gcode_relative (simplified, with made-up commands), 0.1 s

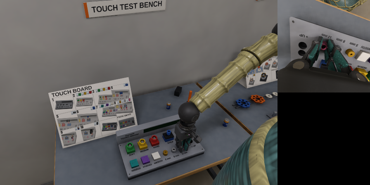R 504 -71 54, 1 -2 -100, -4 100 -2, 17. Base. Camera 52 279 799, 76 -22 -61, -29 -96 -1

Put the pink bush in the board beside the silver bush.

G91 G1 X0.0 Y0.0 Z0.0 A0.0 B0.0 C0.0 S39.7
